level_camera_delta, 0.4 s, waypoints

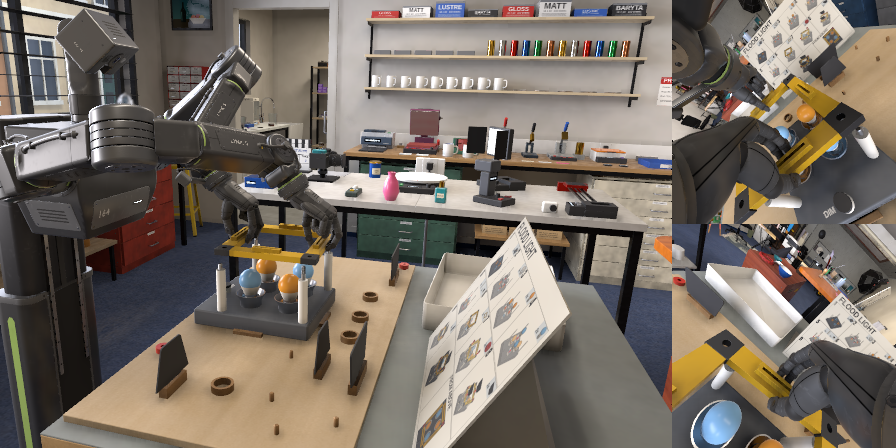R -23 305 984, 1 100 3, 98 0 -19, 21, tips 12 22 105, 19 55 106, 5 56 105, -8 36 47, -18 35 43. L -189 303 1017, 1 100 3, -98 0 20, 21, tips 13 -21 104, 20 -55 106, 6 -55 105, -8 -35 47, -18 -35 42. Base. Camera 476, 1 26 97, 100 -3 0

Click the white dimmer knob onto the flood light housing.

R496497487498506499485t501519495i499489497m500493497r500499501l500500500 L498500495498506499485t502483495i499509497m499507498r500501501l500500500 B500500500
